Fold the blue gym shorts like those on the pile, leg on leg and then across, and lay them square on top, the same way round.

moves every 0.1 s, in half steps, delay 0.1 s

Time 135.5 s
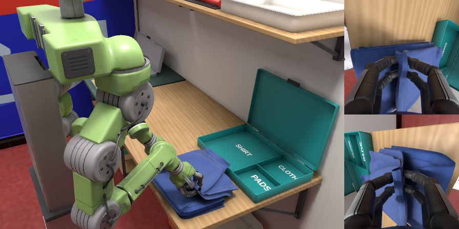C529 R515707480547584528428554457003t518489644i518508642m482508642r482489644e445654398 L490707523546584528572446543003t518510644i518491643m482491643r482509643e386657523

R483516490502500496500 L485516490502500496500
R485514490 L485516490
R485512490501498498500 L484512492501500498500
R485512490 L484510492501500498500
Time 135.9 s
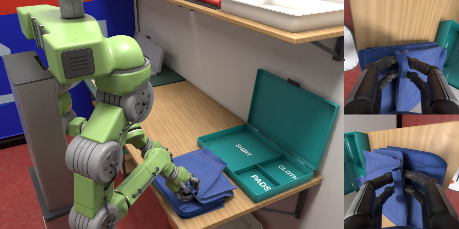C529 R512711478548583529429556457003t518489644i518508642m482508642r482489644e445652393 L486711521548583529571444543003t518510644i518491643m482491643r482509643e383656526

R485510490501500498500m500464475 L484510492501500498500
R485510490 L485508490
R485510490 L486508491
R486510491500500500500 L487508494
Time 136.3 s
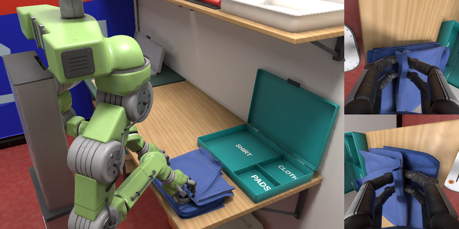C529 R509712477549582530430557458003t518489644i518508642m482508642r482489644e447651389 L484712519549582529570443542003t518510644i518491643m482491643r482509643e382656530

R486510491e508504484 L487508494500500500500e497496505
Le497494510
R495506496
hold
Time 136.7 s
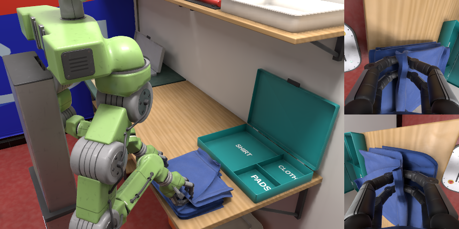C529 R508713476550581530430558458003t518489644i518508642m482508642r482489644e448651387 L482713518549582529570443542003t518510644i518491643m482491643r482509643e381655531

hold
hold
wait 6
R497500496 L497498501
R497496496 L496494500
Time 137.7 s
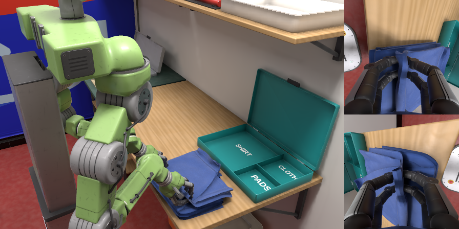C529 R508713476550581530430558458003t518489644i518508642m482508642r482489644e447651387 L482713518549582529570443542003t518510644i518491643m482491643r482509643e381655531

R495494497 L496492498
R493496497 L495492497
R494498495r500541470e505504489 L493494497e498496504
R492498494 L493498497
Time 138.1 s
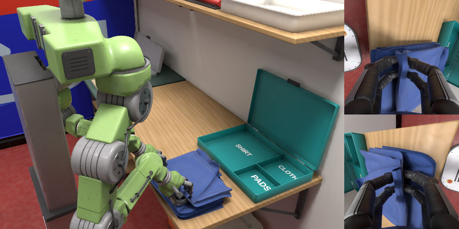C529 R507711475549582530430557458003t518489644i518508642m482508642r482489645e448650386 L481711518549582529571443542003t518510644i518491643m482491643r482509643e381654532

R492500494 L491500496
R490500493 L490500493
R488500492 L488500492
R488500492 L487500494
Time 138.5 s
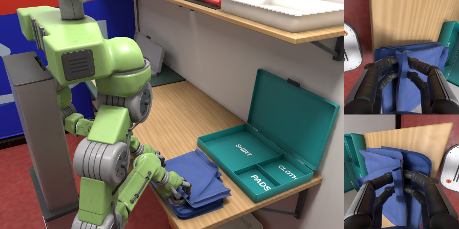C529 R505711474549582530430557458003t518489644i518508642m482508642r482489645e450650383 L479711517549582529570443542003t518510644i518491643m482491643r482509643e381653535

R491500496
hold
hold
hold
